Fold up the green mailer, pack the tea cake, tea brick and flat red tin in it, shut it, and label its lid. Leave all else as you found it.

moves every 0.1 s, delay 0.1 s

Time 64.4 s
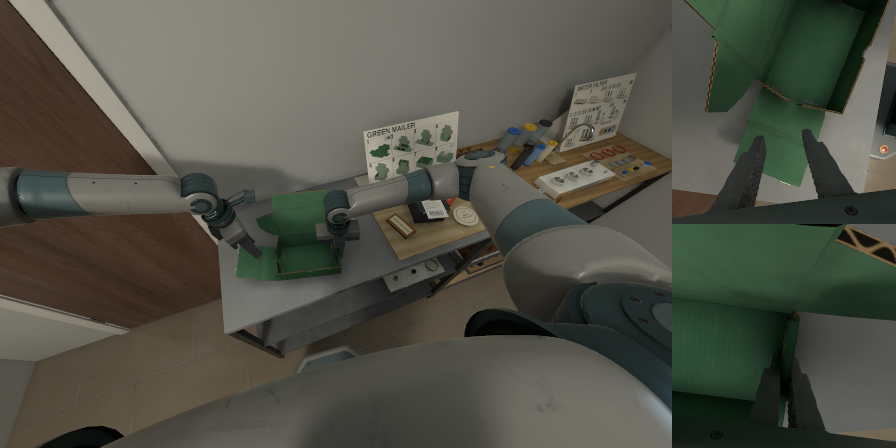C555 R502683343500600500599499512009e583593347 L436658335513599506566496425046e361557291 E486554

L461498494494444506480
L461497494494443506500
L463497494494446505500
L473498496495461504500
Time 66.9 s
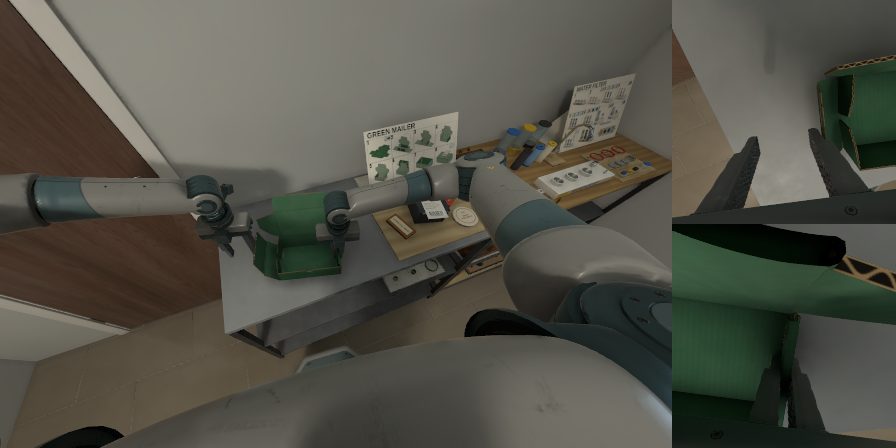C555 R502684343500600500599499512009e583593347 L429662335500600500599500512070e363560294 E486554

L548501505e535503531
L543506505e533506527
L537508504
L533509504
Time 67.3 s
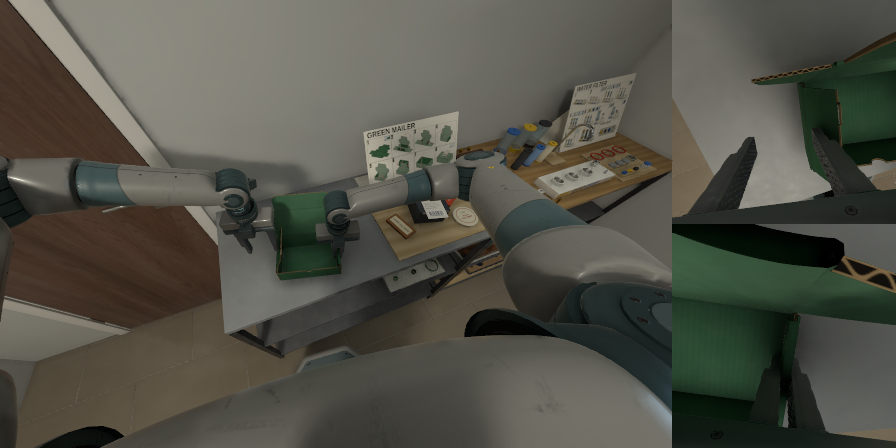C555 R502684343500600500599500512009e583593346 L446661337499600500599501512069e376561305 E486554

L527516503
L519524502
L509531501
L501533500
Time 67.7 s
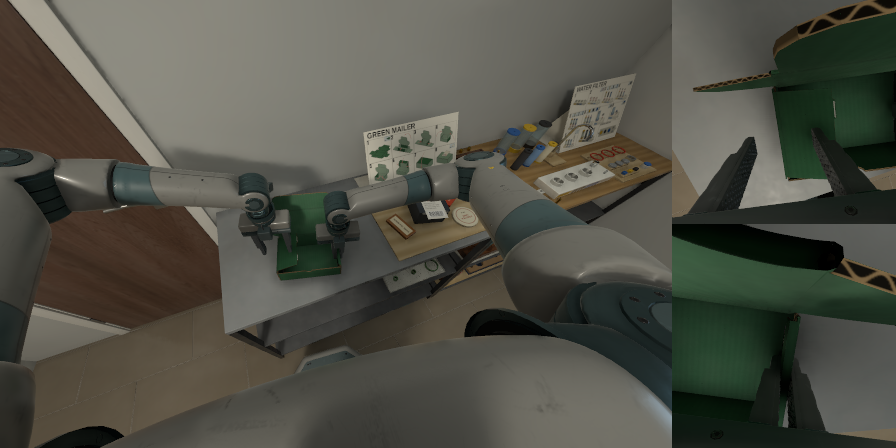C555 R502684343500600500599500512009e583594346 L454666338500600500599500512069e382565309 E486554

L494534499
L490534498
L490531498e499517496
L492526498500500500489
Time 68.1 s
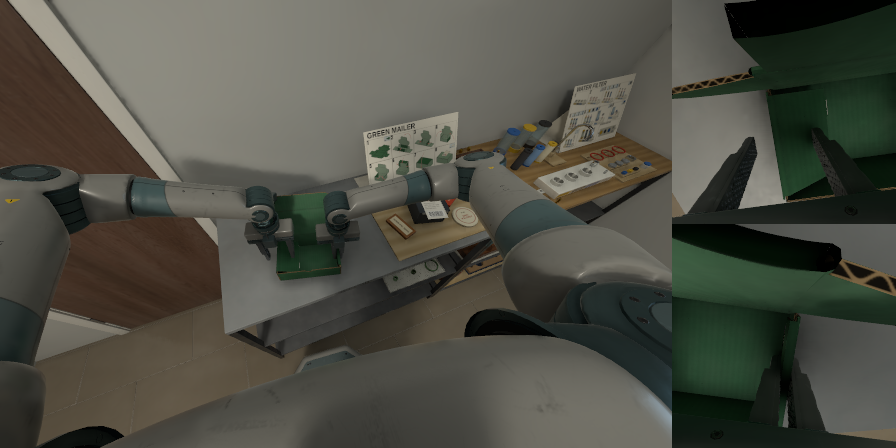C555 R502684343500600500599500512009e583594346 L453677338500600500599500512069e382574308 E486554

L497519500
L501513500500500501478
L502508500
hold
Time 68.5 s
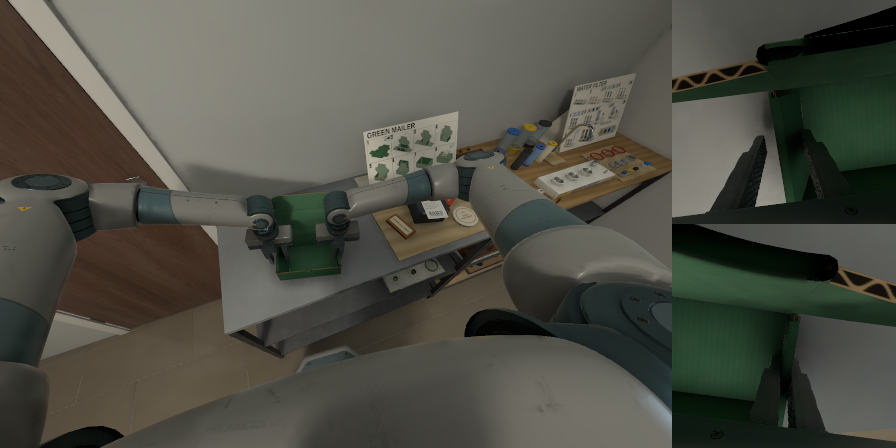C555 R501684343500600500599500512009e583593346 L453683337500600500599500512036e383576308 E486554

hold
L499501500500500500488
hold
L497501500500500500490
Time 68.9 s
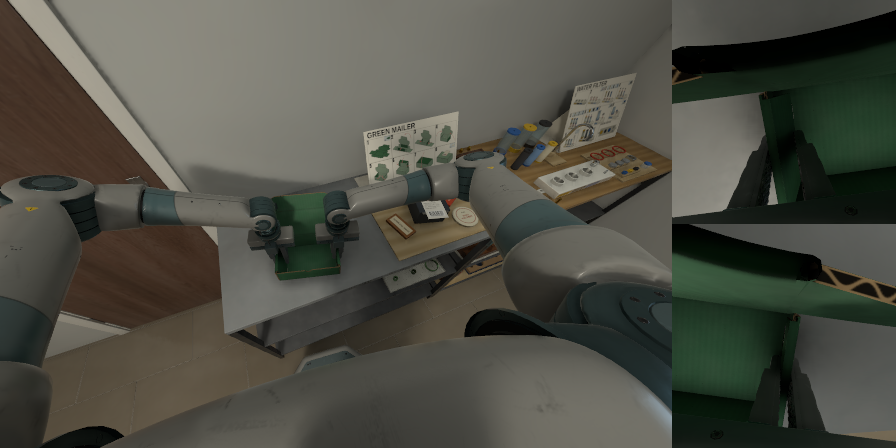C555 R501684343500600500599500512009e583593346 L453684337500600500599500512025e384577308 E486554

L497501500500500501488
L499501500500500501490
L500501500500500501492
L502501500500500501495
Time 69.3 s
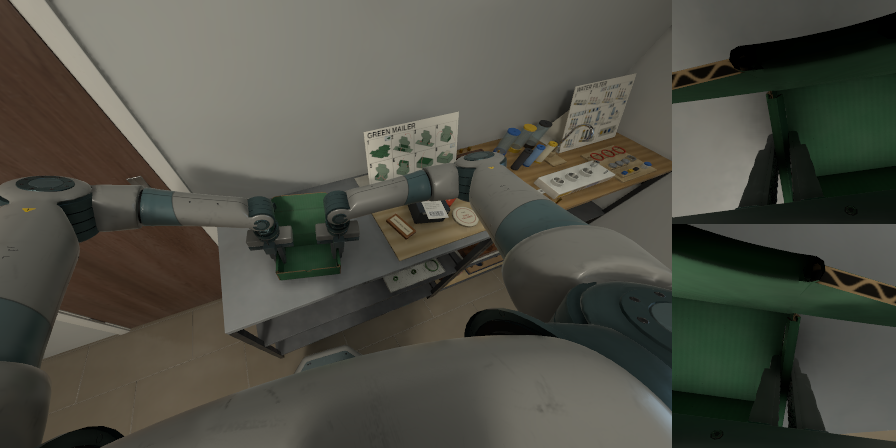C555 R501684343500600500599500512009e583594347 L452683338500600500599500512011e383577308 E486554

L503501500500500500495
L503501500500500500500
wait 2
L503506500
L503510500
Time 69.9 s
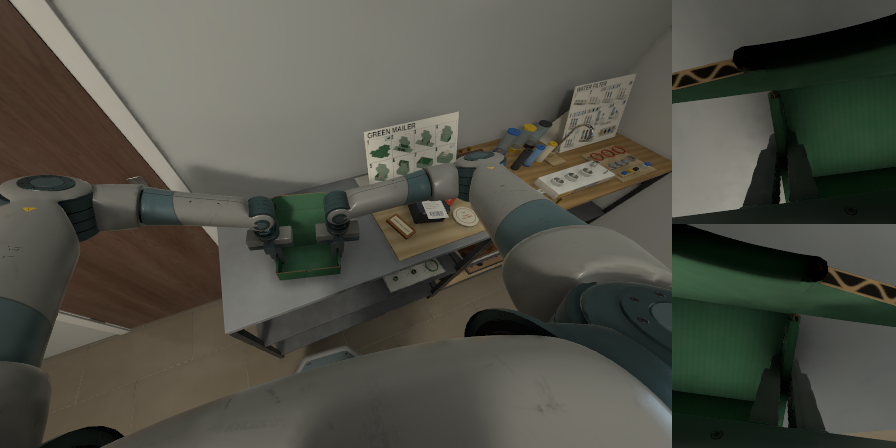C555 R501684343500600500599500512009e583593346 L452683337499600500599501512008e384577308 E486554

L504514500
L503518500
L503515500
R501510499499500500531 L503512500500500499531
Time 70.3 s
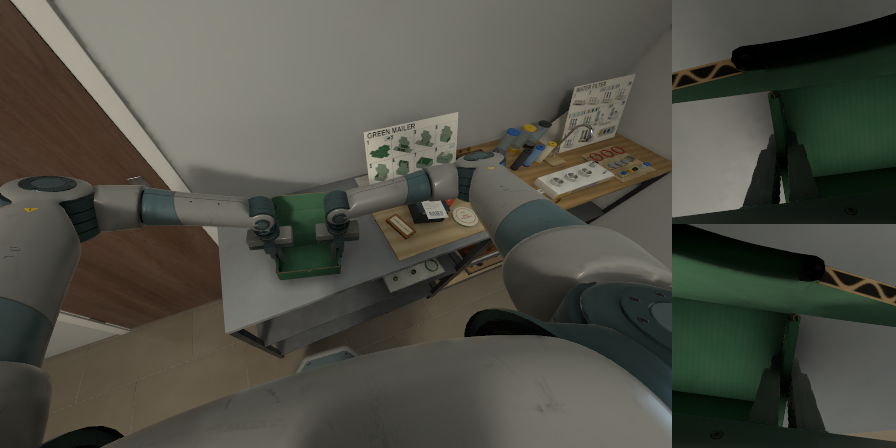C555 R501684344500600500599500512009e583594347 L452684338499600500599501512009e384577309 E486554

L503510500
hold
hold
R500494497501500500500 L501494497
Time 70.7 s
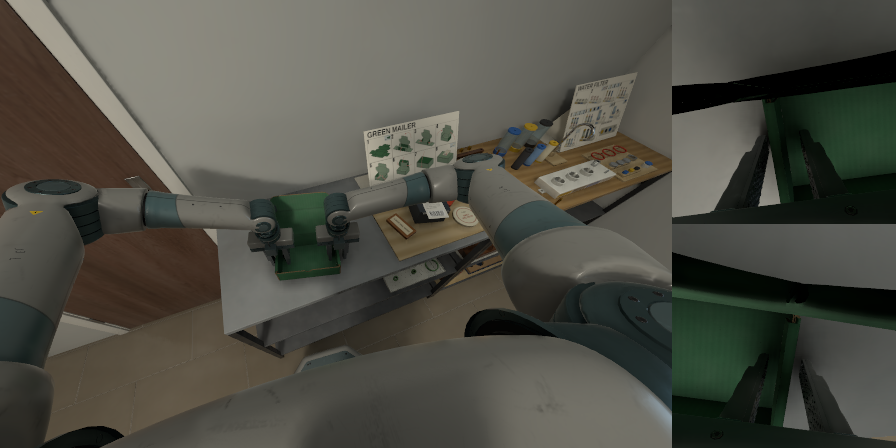C555 R502686342500600499599500512040e583594344 L453686337500600500599500512040e384578306 E486554

R500475498 L499475497e497483502
R499454500 L498455499e492468502
R499446501 L497446499
R499451499500500500493 L497451499500500500493
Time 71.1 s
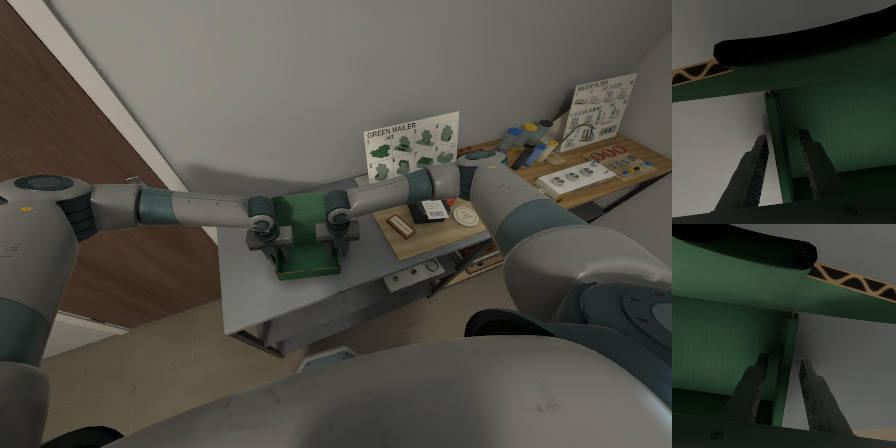C555 R502681342500600500599500512040e584592346 L452681337500600500599500512040e383575307 E486554

R499467498 L498466498
R499481499500500500476 L499480499500500500478
R500491499 L500491499
R500496500500500500484 L500497499499500501484
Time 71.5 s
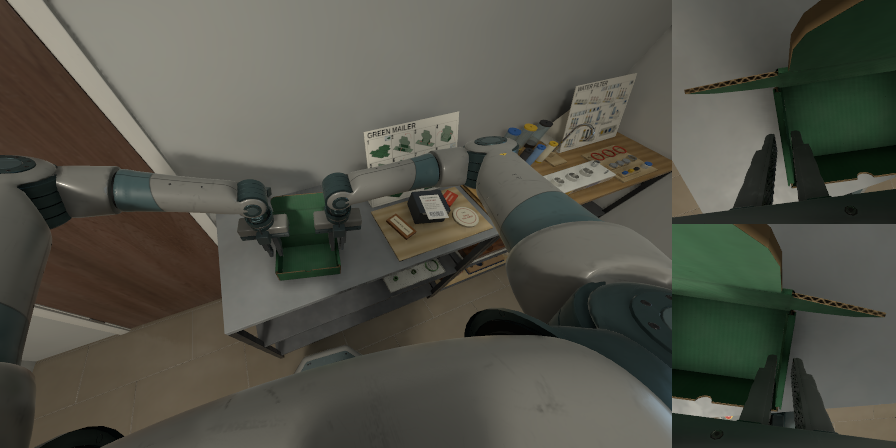C555 R501668342500600500599500512016e585585348 L452668337500600500599500512016e380566306 E486554

R500501499 L501502499
R500506499 L501506499500500500500
R500510498e496503500 L500510499
R500511499 L500511499
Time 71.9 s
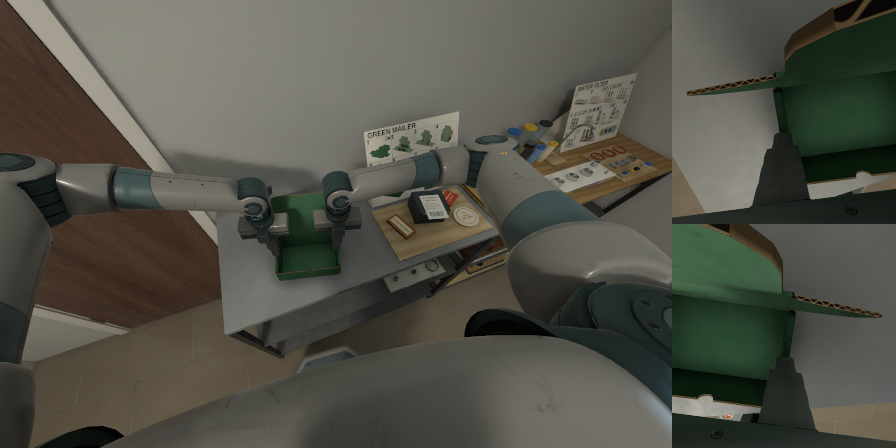C555 R501668342500600500599500512000e585585348 L452668337500600500599500512000e380566307 E486554

R500512499 L499512499
R500514499 L499513499
R501517499 L499517499
R501520499 L499520499
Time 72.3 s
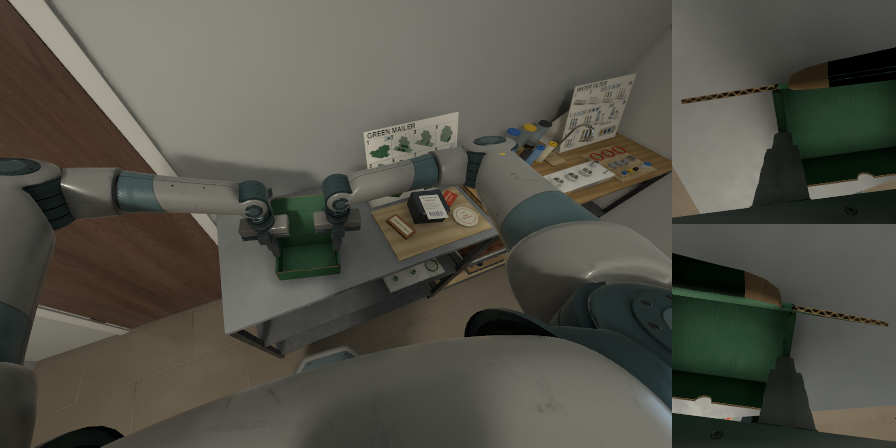C555 R501670343499600501599501512000e584586349 L452670338500600501599500512000e380568308 E486554

R501520499499500499500
R501520499
hold
hold
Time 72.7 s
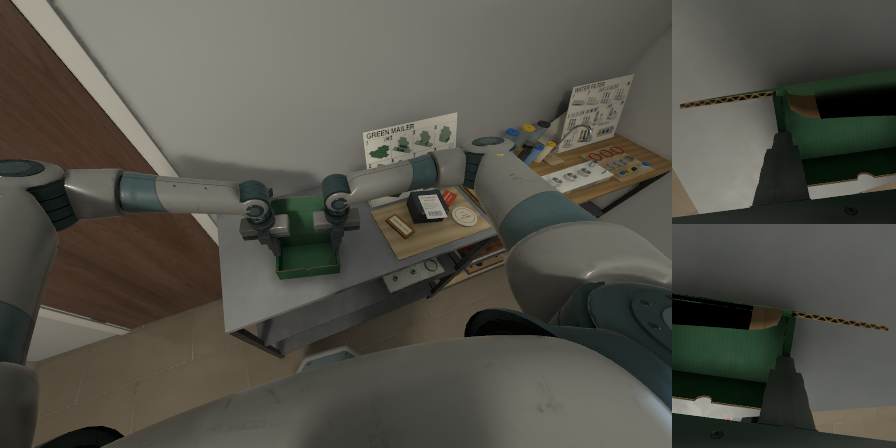C555 R500670345499600501599500512000e583586351 L452670339500600501599500512000e380569309 E486554

R501496499 L498496499
R505476500 L497474498499502500500e495481499
R527470503 L492459497499513500500e489467496
R553469506500501500540 L487448496501526500510
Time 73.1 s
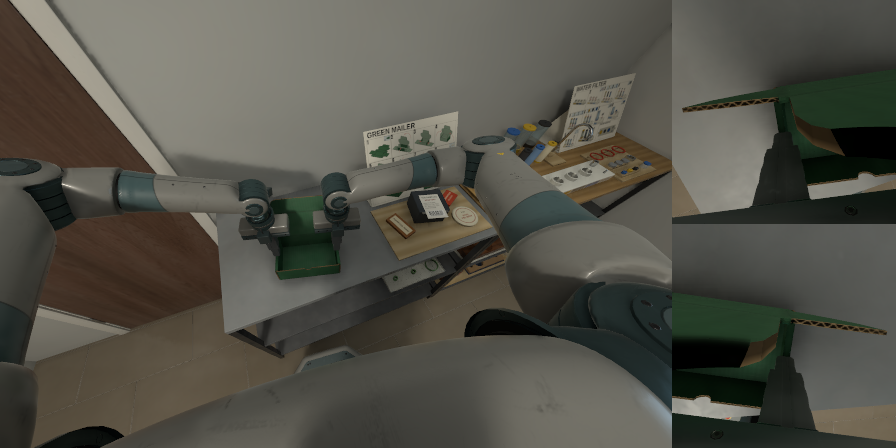C555 R501669343500600500599500512000e584585349 L451669338500600500599500512000e380567307 E486554

R575479506501502500540 L482450491501536500509
R584488509500503500540e578478470 L480455492501541500516
R585494515500505500540e577479464 L478459495500543500500
R583497520500507500540e570480461 L477462498500543500518
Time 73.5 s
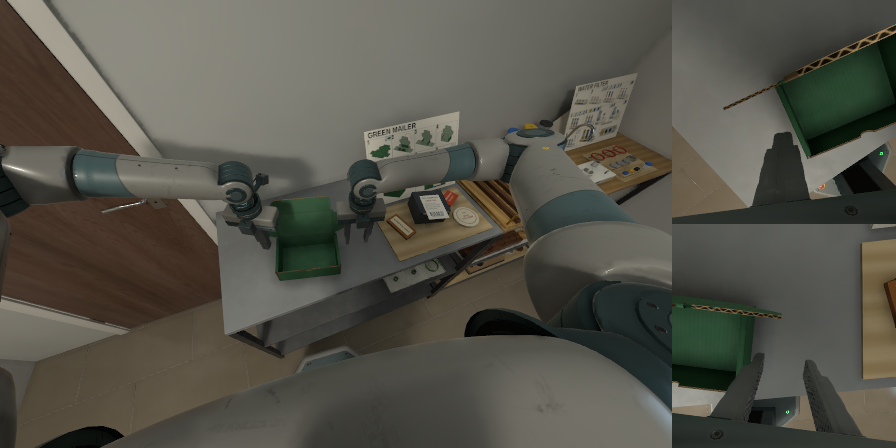C555 R520661345500600500599500511049e604578343 L447653336500600501598500479006e374555303 E486554

R581498522500509500528 L477465501501542498500
R581498523500511500531 L479469503502540496508
R580498524500513499500 L482475508505537492500
R580499526500514499500 L484481513507534488500
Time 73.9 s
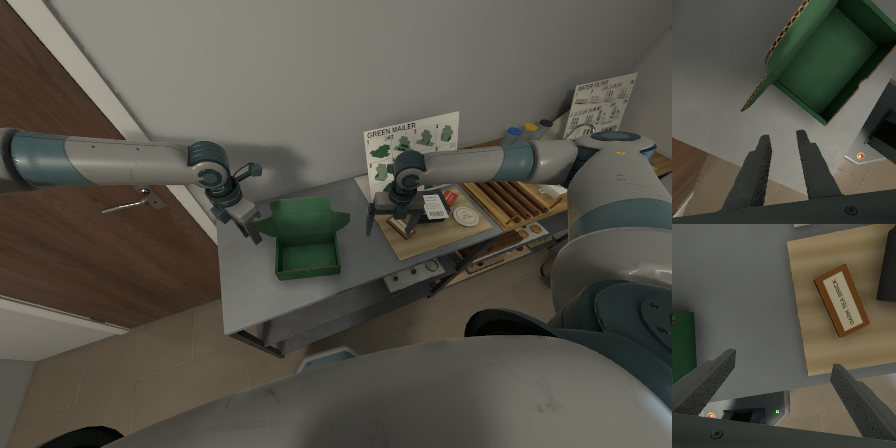C555 R546660352499600500600501502120e626572329 L440642336502600501578499437032e367547296 E486554

R579500528500515499500 L486487519508531483500e471509468
R578501529500516499500 L487492523509529480500
R578501530501517499500e526488470 L488494526510528478500
R578501530501517500500e521489474 L488495526510527477500
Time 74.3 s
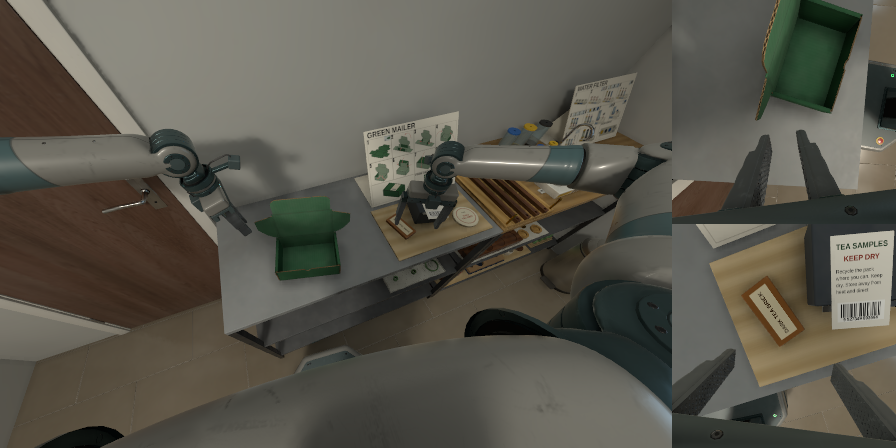C555 R572660361500600499599500486120e640568317 L435637341519598505550494414032e358548287 E486554

R579500530501517500500 L488494526511527476500
R579501530501517500500 L489494524510525477500
R579501530500517499500 L492495517508518483500
R578501530500517499500
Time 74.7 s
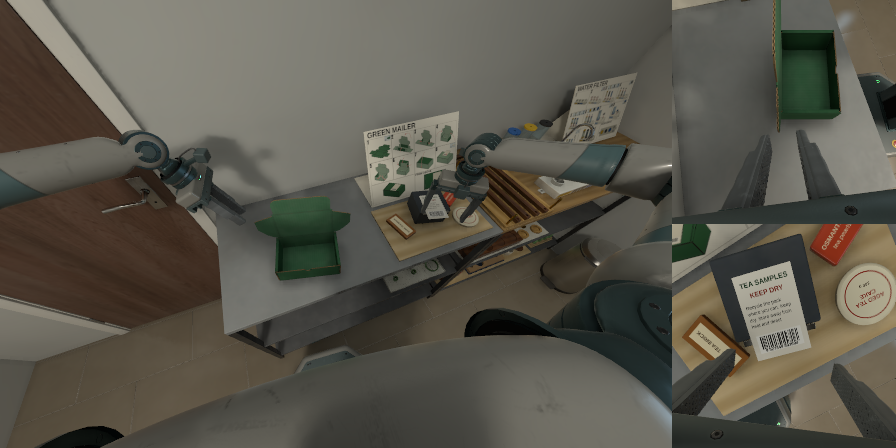C555 R597661371499600500595501467120e647564308 L432635350545589505521494402032e352557279 E486554

R578500530500517499500 L498498503503504496500
R574500527501516499500 L500499500
R554499519501512499500
R530499510
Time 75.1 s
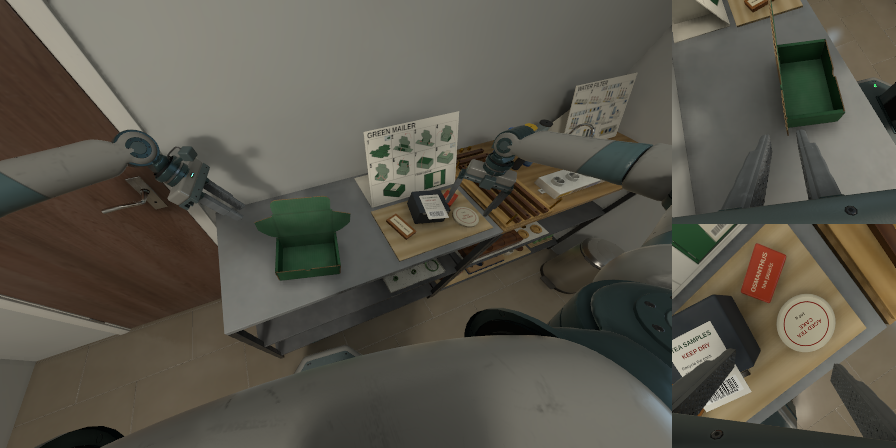C555 R621661381499600499587500450120e648564305 L430634352553585504512497401032e351561278 E486554

R511499503
hold
hold
hold
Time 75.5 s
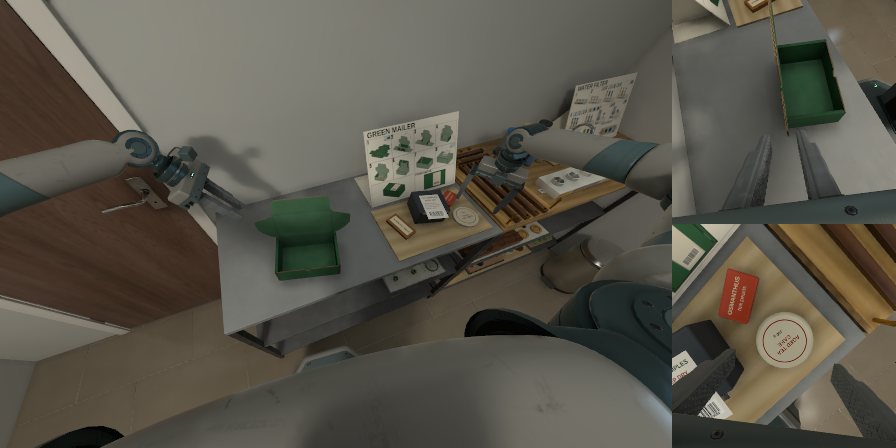C555 R629662384500600500584500445120e648565306 L431634352553585504512497401032e351561278 E486554

hold
R501505501500487500500e496500505
R502512502500474500500e494503508
R502517504500463500500e492505510
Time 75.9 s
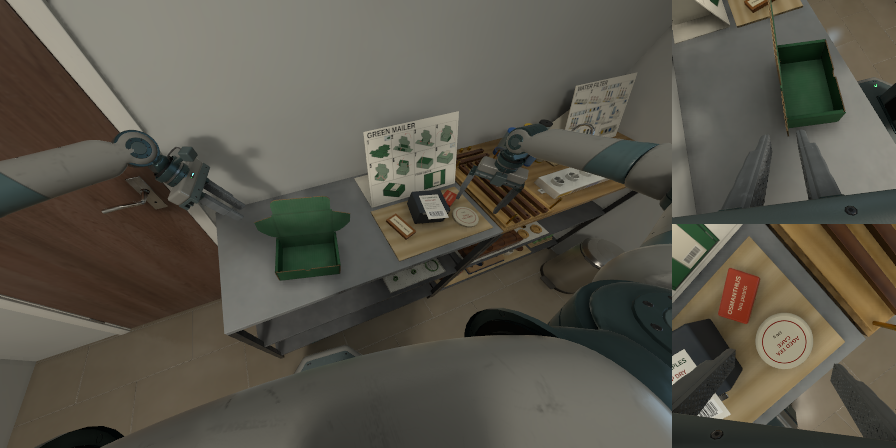C555 R629663384500600500587500451120e648565306 L431634352553585504512497401032e351561278 E486554

R502520504501459500500e492508511
R503522504501459500500
R503525503501462500500
R502533502500472499500
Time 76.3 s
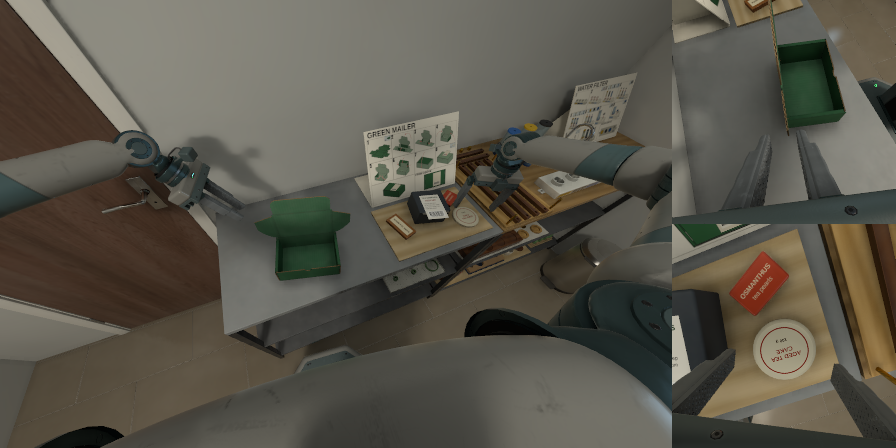C555 R630669386499600500600501492120e646566308 L431635352553585504512497401032e351561278 E486554

R501540501500483499500
R500538499
R499531499
R499519499
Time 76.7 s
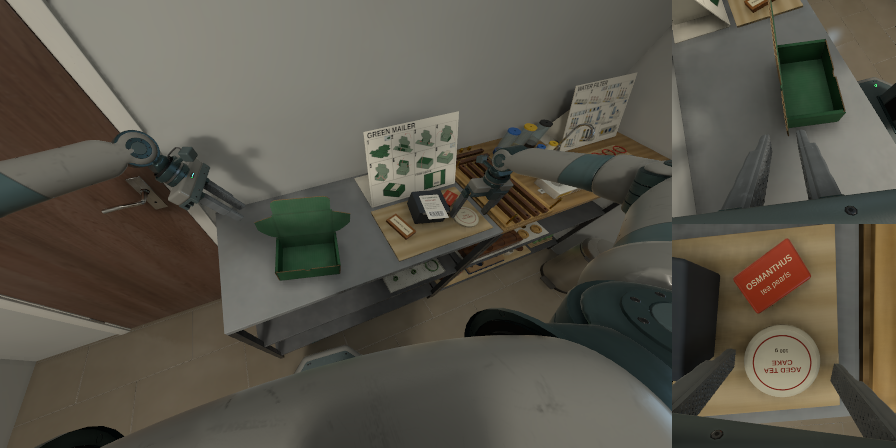C555 R631683386500600499599500512120e642573312 L431635352553585504512497401032e351561277 E486554

R499509499501500500475
hold
hold
hold
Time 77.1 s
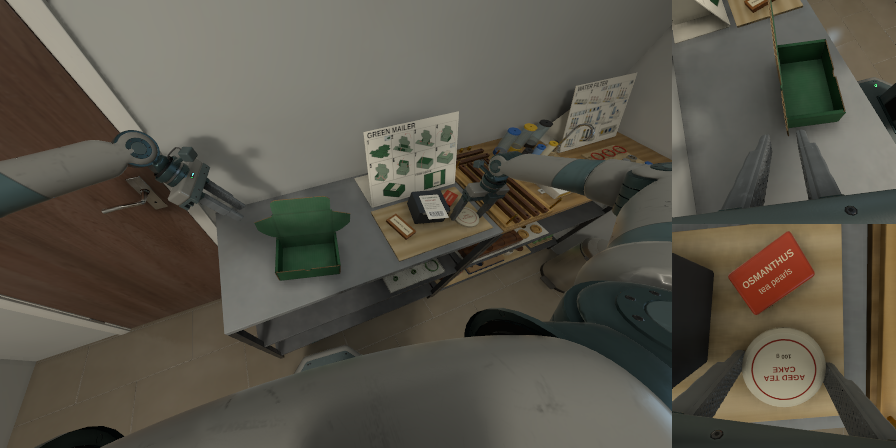C555 R631685387500600500599500512098e641574313 L431635352553585504512497401032e351561278 E486554

R500495499
R500475499
R498452498
R493437496
R484436492e513474488
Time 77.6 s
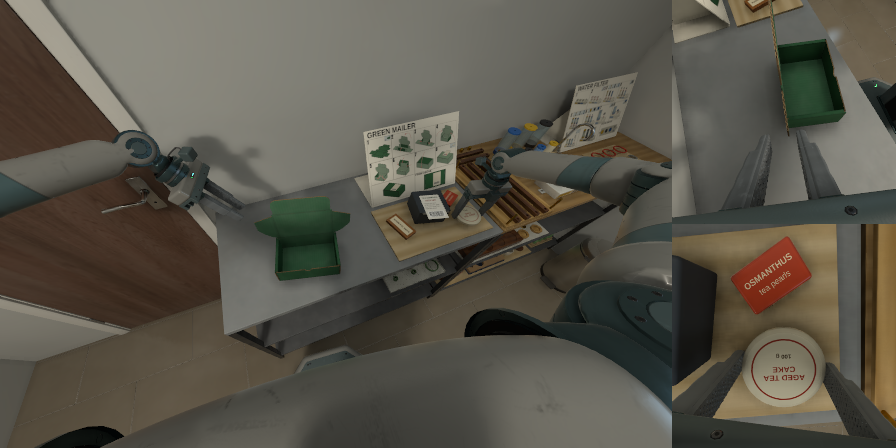C555 R631680386500600500599500512098e643572311 L431635352553585504512497401032e351561277 E486554

R470448486e509480492
R456461481e506485494
R441477475e502493498
R429488471e497498505
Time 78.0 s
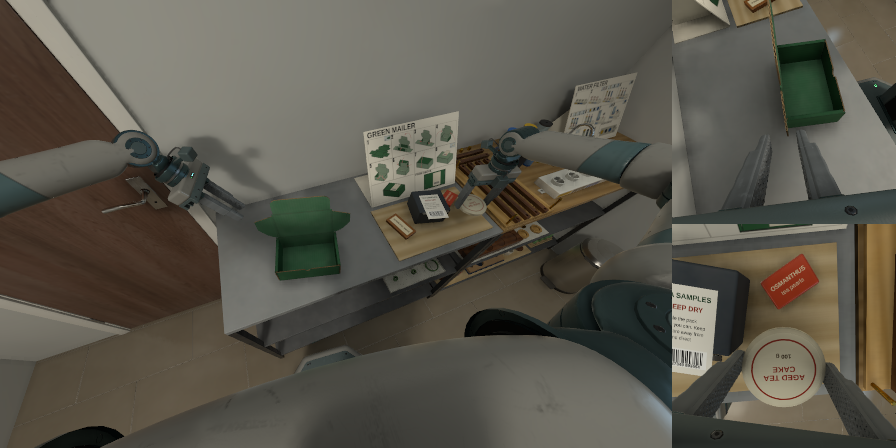C555 R624662384500600501599500512098e648564307 L431634352553585504512497401032e351561278 E486554

R422495467499500501500
R419497465
R418498465
R418498464
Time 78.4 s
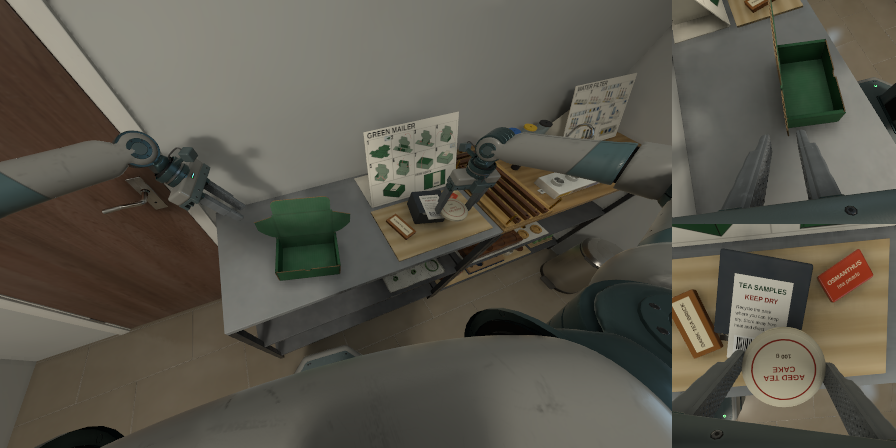C555 R601660374500600500599499512098e647564308 L431635352553585504512497401032e351561278 E486554

R418499464e476510530
R418499465e472510534
R418498465e466512538
R418498466e460514541
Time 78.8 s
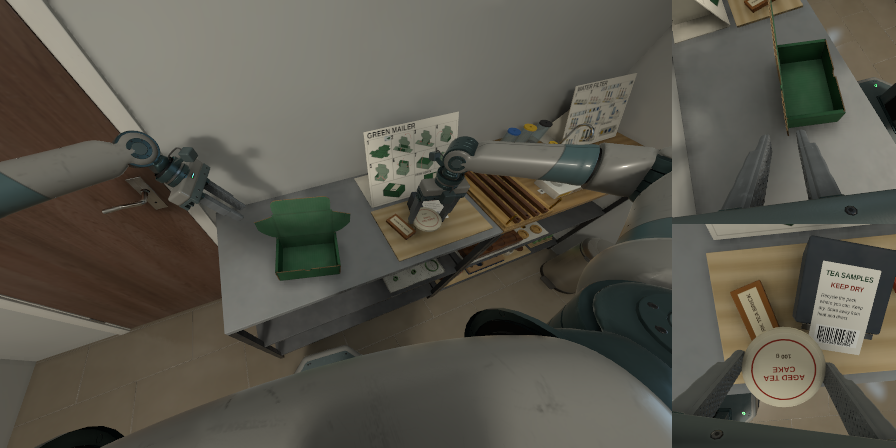C555 R575660363500600500599500512098e641567315 L431635352553585504512497401032e351561278 E486554

R418499467e454516543
R419500470e448517544
R419500473e441519544
R419501475e435519543
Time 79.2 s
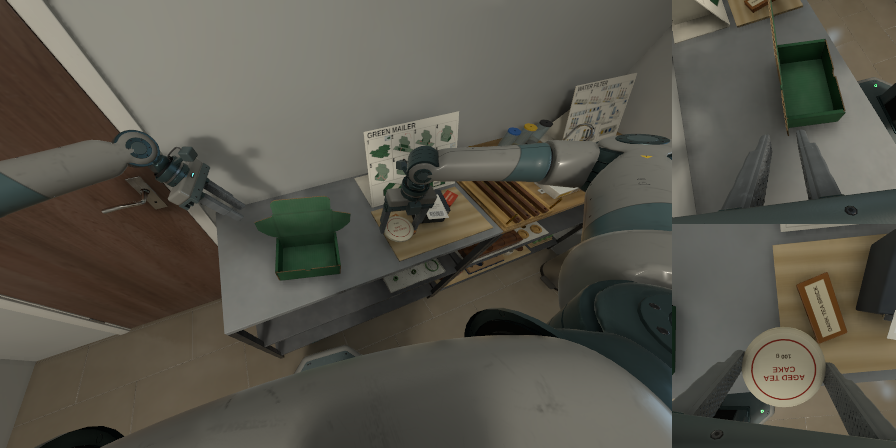C555 R549660353500600500599500512098e628571328 L431635352553585504512497401032e352561278 E486554

R419501478e430518541
R419502481
R419503484
R419503487
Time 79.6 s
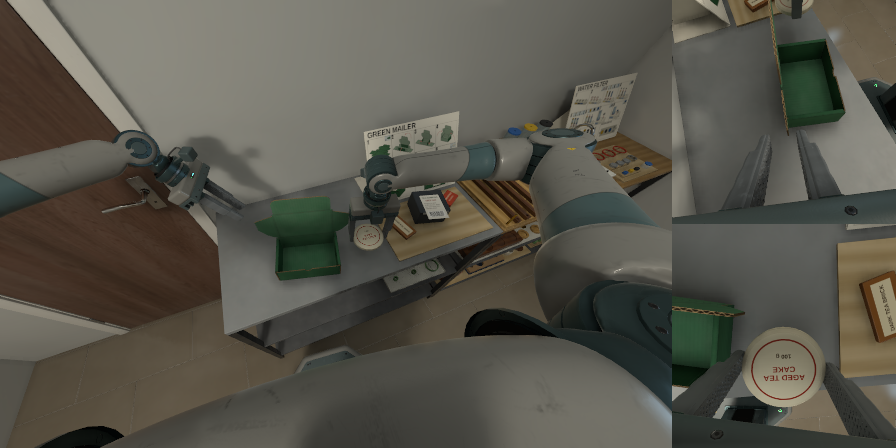C555 R523660346500600500599500512098e607577342 L431635352553585504512497401032e352561278 E486554

R419503488
R419503489e418513518
R419503489e418511513
R424503489e422509508
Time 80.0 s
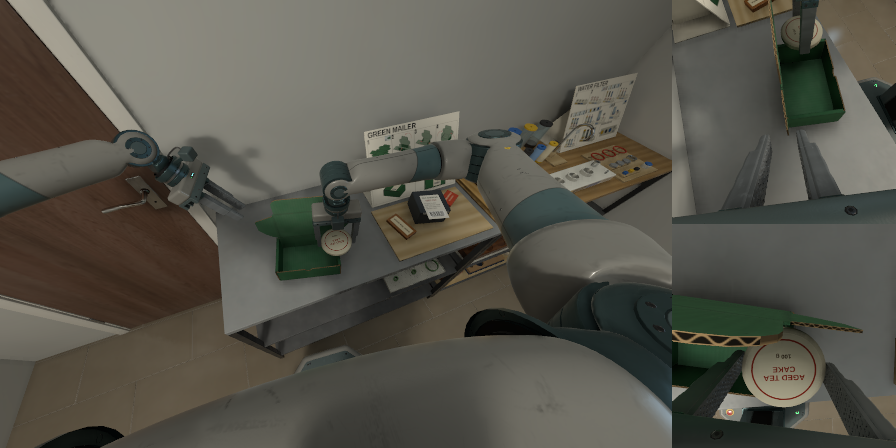C555 R498662343500600500599500512098e582583350 L431634352553585504512497401032e352561277 E486554

R445502492
R469501495
R489499498
hold
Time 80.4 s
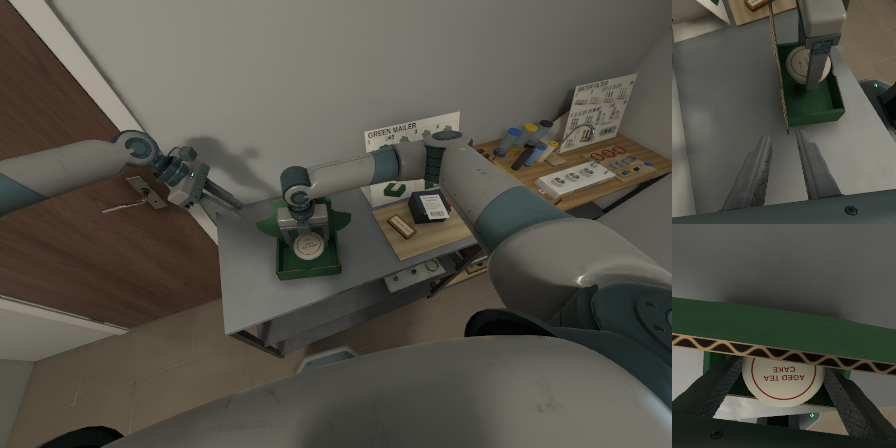C555 R478663340501600500599499512098e562585352 L431635352553585504512497401032e353561277 E486554

hold
R501499499
hold
R500502499
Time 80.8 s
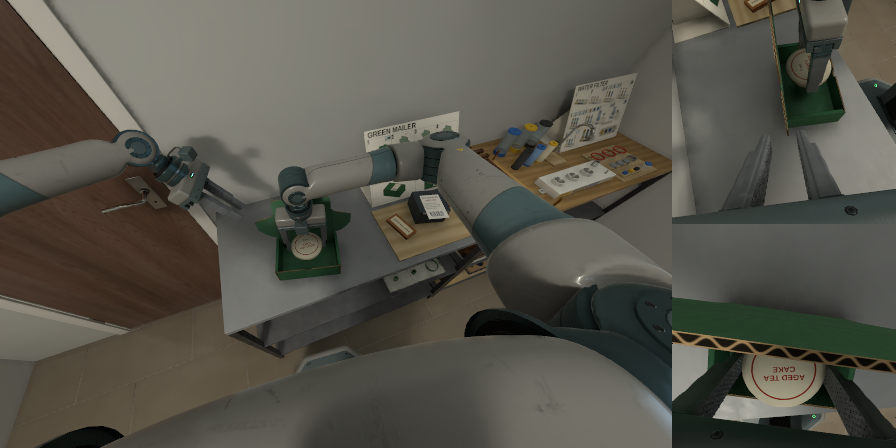C555 R477663340500600500599500512098e561585352 L431634352553585504512497401032e352561277 E486554

R501518500
R501537501
R502553501
R501557501
